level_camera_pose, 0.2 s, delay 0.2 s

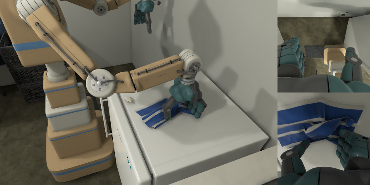R 193 639 608, 2 100 1, 93 -2 37, 101, tips 0 -65 180, 43 62 184, 14 62 184, -14 62 184, -43 62 184. L 47 562 1412, 1 100 0, 33 0 -94, 156, tips 0 97 180, 43 -93 183, 14 -93 183, -14 -93 183, -43 -93 183. Camera 667, 0 65 76, 100 0 0
R548660402502600501593498537101t500500500i500500500m500500500r500500500l500500500 L512641603501600500533500406156t500500500i500500500m500500500r500500500l500500500

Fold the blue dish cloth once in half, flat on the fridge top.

R548661403502600501592497538108t500496500i500503500m500503500r500503500l500503500
